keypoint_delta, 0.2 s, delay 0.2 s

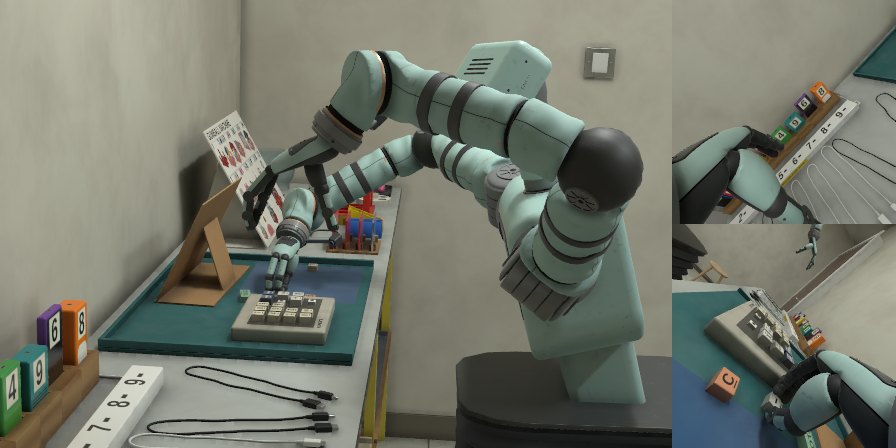R -91 588 2040, -15 94 -32, -29 -35 -89, 14, tips 13 25 104, 18 52 105, 3 52 105. L -45 299 1354, 0 100 0, 100 0 -8, 81, tips 13 10 103, 18 -89 104, 3 -90 105. Base. Camera 616, 1 22 98, 100 -3 0

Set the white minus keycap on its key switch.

R503455499504499494512502500t500502500i500499500m500499499 L500500500499500500499500500 B500500500
